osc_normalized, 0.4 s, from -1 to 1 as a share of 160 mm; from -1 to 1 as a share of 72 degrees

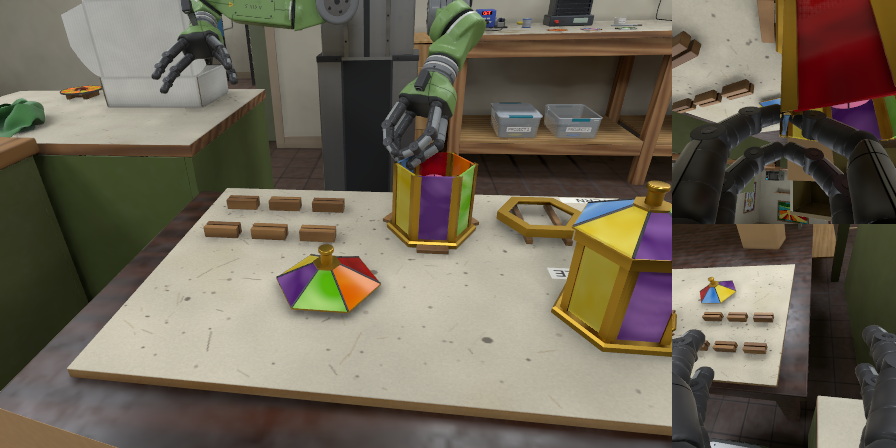R 308 -316 241, 85 17 -50, 15 -99 -9, 126, tips 18 -74 147, 18 74 147, -18 74 147, -18 -74 147. L 484 112 140, 62 -34 -71, 47 88 0, 0, tips 18 9 145, 18 -7 144, -18 -6 144, -18 7 144. Base. Camera 1193 120 395, -87 -15 -48, -15 99 -4

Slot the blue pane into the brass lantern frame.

[0.002, 0.000, -0.001, 0.000, 0.000, 0.000, -1.00, 0.000, 0.000, 0.000, 0.000, 0.000, 0.000, 0.000, 0.000, 0.000, 0.000, 0.000, 0.000, 0.002, 0.000, -0.001, 0.000, 0.000, 0.000, 0.92, 0.000, 0.014, -0.003, 0.000, -0.018, 0.000, 0.000, -0.016, 0.001, 0.000, 0.019, 0.001, 0.000, 0.000, 0.000]
